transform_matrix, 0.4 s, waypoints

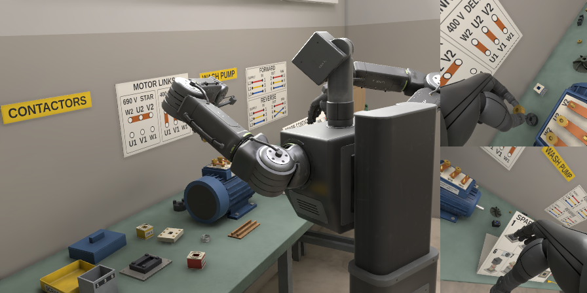R 382 -266 302, 0 0 -100, 100 0 0, 81, tips 13 -10 103, 18 89 104, 3 90 105, -11 90 102, -24 88 86. L 619 60 271, 0 0 -100, -100 -7 0, 6, tips 13 -26 104, 13 -51 105, 6 -38 52, -8 -36 47, -18 -35 43. Base. Camera -687 822 599, 82 -52 -23, -55 -84 -7
right matrix: 0.001 1.000 -0.003 0.382 1.000 -0.001 -0.001 -0.266 -0.001 -0.003 -1.000 0.302; gripper: 0.081; thumb: 0.013 -0.010 0.103; index: 0.018 0.089 0.104; middle: 0.003 0.090 0.105; ring: -0.011 0.090 0.102; little: -0.024 0.088 0.086
left matrix: 0.066 -0.998 -0.001 0.619 -0.998 -0.066 0.001 0.060 -0.001 0.001 -1.000 0.271; gripper: 0.006; thumb: 0.013 -0.026 0.104; index: 0.013 -0.051 0.105; middle: 0.006 -0.038 0.052; ring: -0.008 -0.036 0.047; little: -0.018 -0.035 0.043
base: 0.000 0.000 0.000

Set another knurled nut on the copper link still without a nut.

right matrix: 0.000 1.000 -0.002 0.382 1.000 0.000 -0.001 -0.267 -0.001 -0.002 -1.000 0.302
left matrix: 0.131 -0.991 0.000 0.610 -0.991 -0.131 0.000 -0.014 0.000 0.000 -1.000 0.249; gripper: 0.000; thumb: 0.014 -0.039 0.100; index: 0.015 -0.038 0.101; middle: 0.006 -0.037 0.053; ring: -0.008 -0.035 0.048; little: -0.018 -0.034 0.043
